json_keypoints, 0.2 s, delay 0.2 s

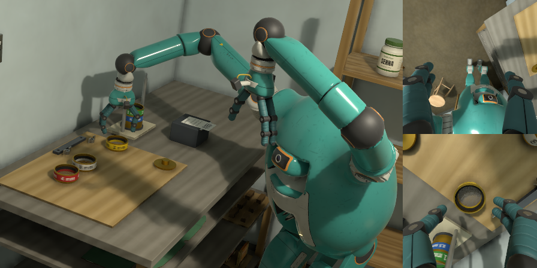R 389 -600 884, 0 -1 -100, 98 -20 0, 86, tips 0 -52 146, 12 51 147, -12 50 147. L 423 121 1205, 0 0 -100, 0 -100 0, 126, tips 0 75 145, 12 -74 147, -12 -74 147. Base. Camera 1378 1222 1774, -55 -74 -39, -83 53 15
{"right": {"points": [389.0, -598.6, 1004.2, 337.0, -589.1, 884.2, 440.4, -610.6, 884.2], "thumb": [0.0, -52.2, 145.7], "index": [11.5, 50.8, 147.2], "middle": [-11.5, 50.2, 147.1]}, "left": {"points": [422.9, 120.8, 1324.8, 423.1, 47.6, 1204.9, 423.0, 193.7, 1204.6], "thumb": [0.0, 75.1, 145.4], "index": [11.5, -74.0, 146.6], "middle": [-11.5, -74.0, 146.6]}, "base": [0.0, 0.0, 0.000]}

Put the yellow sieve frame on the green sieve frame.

{"right": {"points": [389.0, -597.4, 988.7, 337.1, -587.9, 868.6, 440.9, -609.4, 868.8], "thumb": [0.0, -52.4, 145.7], "index": [11.5, 51.1, 147.2], "middle": [-11.5, 50.5, 147.1]}, "left": {"points": [423.1, 120.7, 1324.6, 423.3, 47.5, 1204.7, 423.2, 193.6, 1204.5]}}
